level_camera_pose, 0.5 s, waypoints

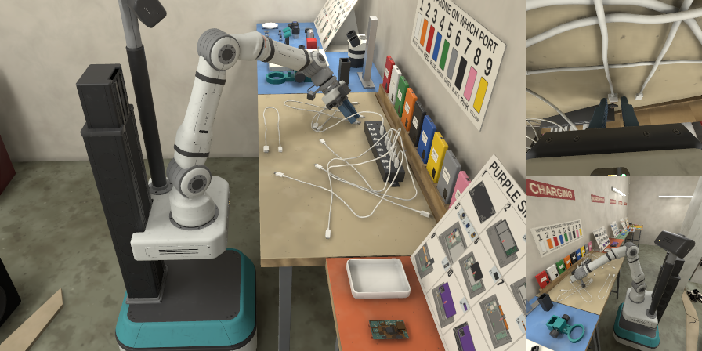R 295 753 1364, 62 71 -35, 48 1 88, 23. Base. Camera 772, -1 59 81, 100 1 0
R574688591562571465548501588023 B500500500

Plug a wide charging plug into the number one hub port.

R574689591562570464548502587023
